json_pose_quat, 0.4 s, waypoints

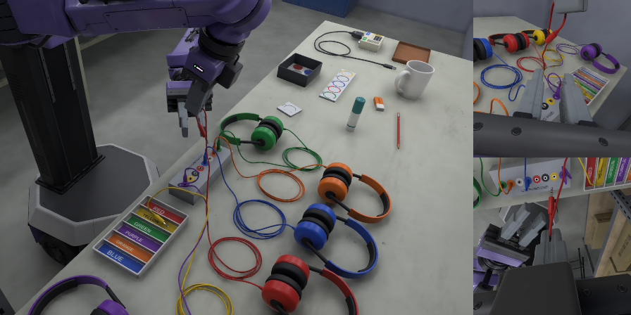R 574 -267 952, -30 1 -95, -3 -100 0, 1. L 553 -231 869, 57 -81 -14, -82 -58 -1, 24. Camera 842 -761 1327, -26 71 -66, 91 41 9
{"right": {"position": [0.574, -0.267, 0.952], "rotation": [0.001, -0.988, 0.014, 0.154], "gripper": 0.001}, "left": {"position": [0.553, -0.231, 0.869], "rotation": [0.299, 0.670, -0.349, 0.583], "gripper": 0.024}}

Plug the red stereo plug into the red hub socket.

{"right": {"position": [0.574, -0.258, 0.953], "gripper": 0.000}, "left": {"position": [0.560, -0.233, 0.871], "rotation": [0.301, 0.669, -0.351, 0.582]}}
